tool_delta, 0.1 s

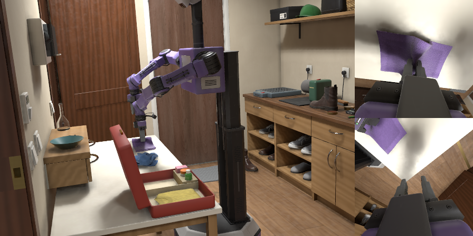R -299 438 2450, 0 100 0, -96 0 27, 38. L -253 572 2244, 0 100 0, -23 0 97, 13. Base. Camera 619, -1 20 98, 100 7 0

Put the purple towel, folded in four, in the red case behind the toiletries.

R500500500 L500500467500500500494 B500500500
